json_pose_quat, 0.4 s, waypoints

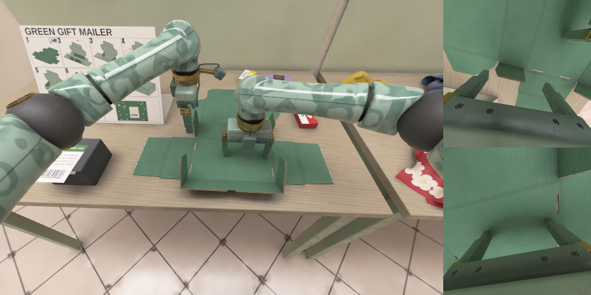R 552 -59 795, 1 0 -100, -3 -100 0, 109. L 642 105 864, 3 2 -100, -100 1 -3, 110. Base. Camera 204 2 1229, 65 2 -76, 3 -100 0
{"right": {"position": [0.552, -0.059, 0.795], "rotation": [0.001, 1.000, -0.016, 0.006], "gripper": 0.109}, "left": {"position": [0.642, 0.105, 0.864], "rotation": [0.018, -0.703, 0.711, -0.005], "gripper": 0.110}, "base": [0.000, 0.000, 0.000]}

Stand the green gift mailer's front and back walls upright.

{"right": {"position": [0.551, -0.060, 0.781], "rotation": [0.009, 1.000, -0.013, 0.004], "gripper": 0.110}, "left": {"position": [0.642, 0.102, 0.816], "rotation": [0.017, -0.703, 0.711, -0.004]}}
